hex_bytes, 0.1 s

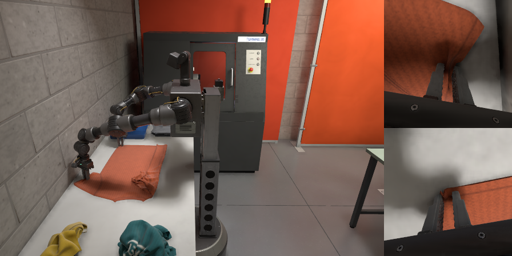R -556 920 1834, 0 100 0, 100 0 0, 15. L -655 920 1374, -1 100 0, -87 -1 48, 15. Base. Camera 934, 0 39 92, 100 -1 0

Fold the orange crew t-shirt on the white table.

8068077FF800800800EEC8057FF7FF800800800EDE800800800
